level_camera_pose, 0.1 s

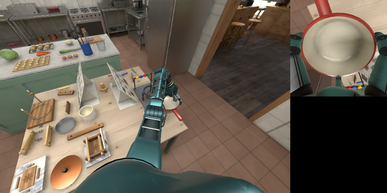R 160 607 491, 0 100 1, -95 -1 33, 148, tips 0 -93 146, 83 48 144, -82 47 145. Base. Head -26 49. Camera 1643, 0 75 66, 100 0 0
R540652373500600501405499533148t500500500i500500500m500500500 B500500500 E500500

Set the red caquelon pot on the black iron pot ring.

R541651373500600500405500533148t499523508i466482510m538476510 E501500
